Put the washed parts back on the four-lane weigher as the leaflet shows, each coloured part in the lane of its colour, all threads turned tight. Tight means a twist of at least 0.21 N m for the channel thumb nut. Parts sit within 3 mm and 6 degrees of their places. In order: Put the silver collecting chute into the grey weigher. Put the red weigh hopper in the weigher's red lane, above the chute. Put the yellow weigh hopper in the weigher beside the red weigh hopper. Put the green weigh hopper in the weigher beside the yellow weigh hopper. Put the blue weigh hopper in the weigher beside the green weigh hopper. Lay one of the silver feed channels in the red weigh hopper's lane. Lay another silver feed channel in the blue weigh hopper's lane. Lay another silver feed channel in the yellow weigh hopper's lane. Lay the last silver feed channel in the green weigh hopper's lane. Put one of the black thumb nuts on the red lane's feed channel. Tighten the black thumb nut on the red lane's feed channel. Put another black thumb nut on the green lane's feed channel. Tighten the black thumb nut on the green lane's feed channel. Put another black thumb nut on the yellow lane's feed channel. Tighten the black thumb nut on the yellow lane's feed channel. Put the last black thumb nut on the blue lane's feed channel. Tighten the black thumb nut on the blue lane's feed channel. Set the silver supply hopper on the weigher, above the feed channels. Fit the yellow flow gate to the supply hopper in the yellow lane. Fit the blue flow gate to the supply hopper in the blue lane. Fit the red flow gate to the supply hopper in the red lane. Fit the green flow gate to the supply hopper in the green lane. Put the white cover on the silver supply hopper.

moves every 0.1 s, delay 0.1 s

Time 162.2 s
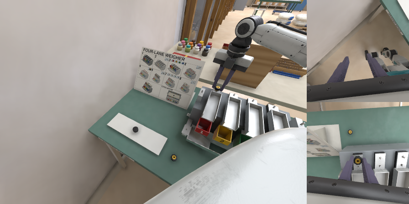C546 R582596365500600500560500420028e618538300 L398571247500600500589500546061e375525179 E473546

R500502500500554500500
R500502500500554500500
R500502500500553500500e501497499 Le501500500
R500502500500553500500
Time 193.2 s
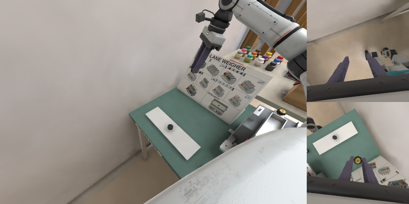C546 R551578378478597500502500600029e602536316 L398570247500600500589500546061e375525178 E473546

B500500550
R501500500 B500500539
L501500501 B500500526
R502500500 B500500512
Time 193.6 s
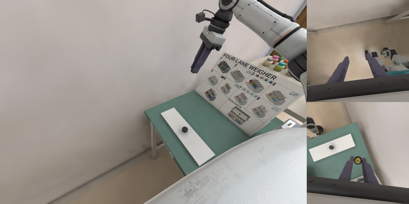C546 R551578378478597501502500600029e602536316 L398570247500600500589499546061e375525178 E473546

L500500501 B494500502
B482500499
R501499498 B468500499
B455500500
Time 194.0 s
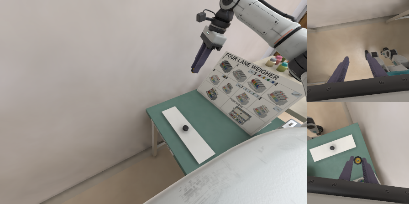C546 R551578378478597500502500600029e602535315 L398570247501600500589500546061e375524178 E473546

B446500500
B441500501
B441500501
B444500500
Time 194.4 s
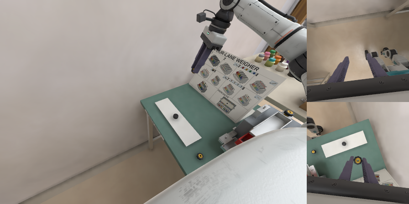C546 R551578378477597501502500600029e602536315 L398570247500600500589500546061e375524179 E473546

L500500501 B452500500
B462500500
B475500500
B490500500
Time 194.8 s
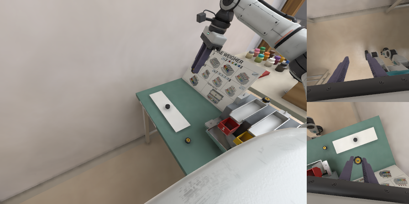C546 R551578378477597501502499600029e602536316 L398570247500600500589500546061e375524179 E473546

B499500495
B502500484
B501500471
R503499499 B500500460
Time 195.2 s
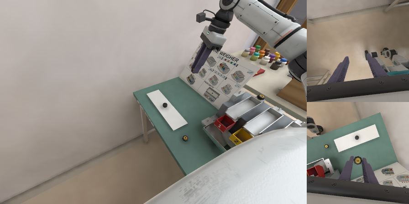C546 R551578378478597501502500600029e602536315 L398570247500600500589500546061e375524179 E473546

L501500500 B499500449
B499500440
L500500501 B500500433
R501500500 B500500428
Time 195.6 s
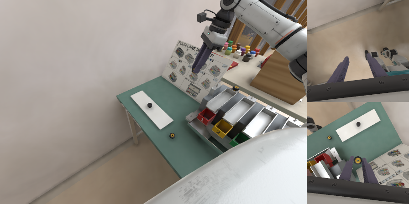C546 R552578378477597501502500600029e602536315 L398570247500600500589500546061e375524179 E473546

B500500425
L501500500 B500500424
B500500425
B500500427
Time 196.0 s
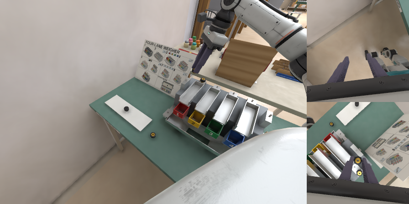C546 R552578378477597501502500600029e602536315 L398570247500600500589500546061e375524179 E473546

B500500432
B500500439
B500500448
B500500458
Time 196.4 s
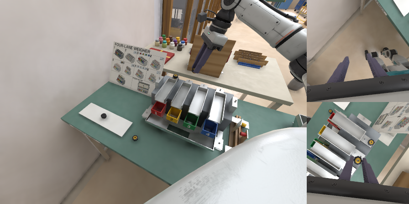C546 R552578378477597501502500600029e602536315 L398570247500600500589500546061e375524179 E473546

R499500500 L499500499 B500500470
B500500482
R498500500 B500500493
R498500500 L499500499
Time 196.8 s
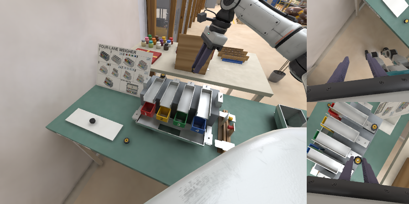C546 R552578378477597501502500600029e602536315 L398570247500600500589500546061e375524179 E473546

hold
L500500500
hold
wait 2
R500494500500499500500
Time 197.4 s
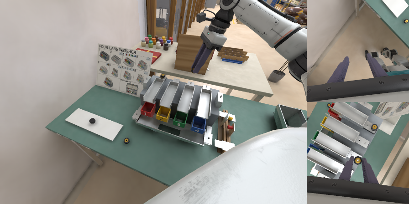C546 R551578378477597501502500600029e602536315 L398570247500600500589500546061e375524179 E473546

R500489500500496500500
R499493500500486500500
R500502499500476500500
R500508499500466500500
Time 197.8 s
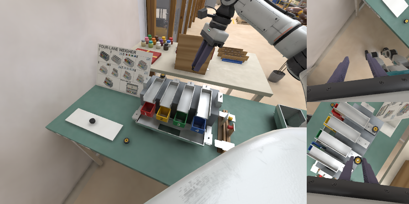C546 R551575378477597497487500599029e599535318 L398570247500600500589500546061e375524179 E473546

R500511500500459500500
R500512500500455499500
R500513499500454499500
R501512499500455500500e480498509
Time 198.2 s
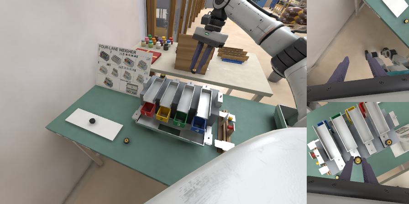C546 R551580377484597484432501573029e590536323 L398570247500600500589500546061e375524179 E473546

R502512500500458500500e483498507
R501513501501467500500e488501505
R500516501501477500500e494504502
R501515501500488500500
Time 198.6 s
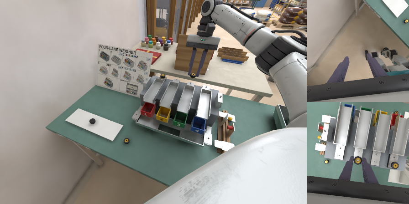C546 R552586377495597478403501526029e584536325 L398570247500600500589500546061e375524179 E473546

R501513500
R500508500
hold
hold
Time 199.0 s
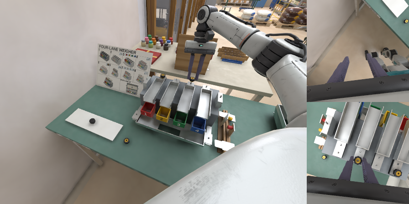C546 R552591378496597477402501520029e584537325 L398570247500600500589500546061e375524179 E473546

hold
R500501500
R500503500501500501500
R500504500
R500503500
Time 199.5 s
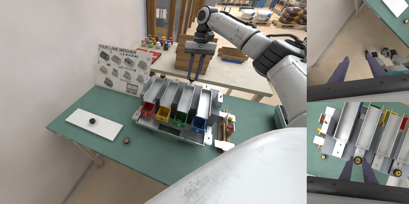C546 R552592378495598478402500520029e585538325 L398570247500600500589500546061e375524179 E473546

R500504500
R500504500
R500504500
R500504500
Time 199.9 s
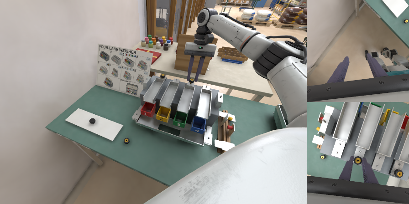C546 R552594378495597478402500520029e585539325 L398570247500600500589500546061e375524179 E473546

R500505500
R500504500
hold
R500501500
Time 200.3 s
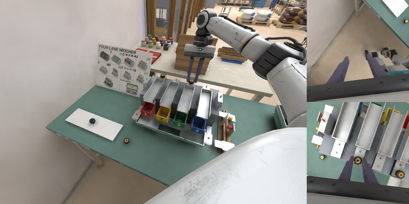C546 R552595378495597478402500520029e586539324 L398570247500600500589500546061e375524179 E473546

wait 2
R500501500500508500500
R500501500500515500500
R500501500500518500500
R500501500500518500500
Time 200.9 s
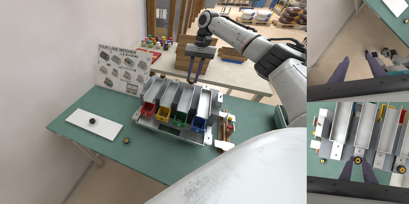C546 R552595378491597479407500537029e588540324 L398570247500600500589500546061e375524179 E473546

R500501500500519500500
R500501500500518500500
R500501500500510500500
R500501500500503500500
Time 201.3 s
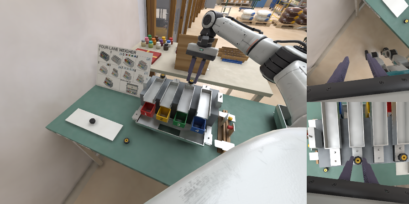C546 R552595378487598482418500557029e591541322 L398570247500600500589500546061e375524179 E473546

hold
hold
R500501500500500500510
hold
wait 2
